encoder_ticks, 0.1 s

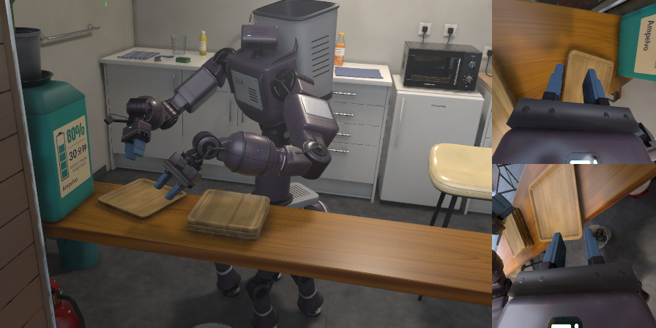R joints 72 10 -34 77 -134 68 41, 725 161 992, 36 62 -69, 37 -78 -51, 33. L joints 40 62 -10 92 58 -61 -126, 743 451 985, 70 -11 -71, 37 -79 49, 35. Torso joints 191. Camera 1222 1596 1574, -51 -77 -38, -84 53 4
2872,2158,1666,2922,525,2825,2513,33,2500,2758,1938,3094,2709,1355,612,35,191

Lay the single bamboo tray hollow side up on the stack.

2872,2156,1664,2916,524,2821,2510,33,2502,2756,1935,3089,2708,1357,609,35,191
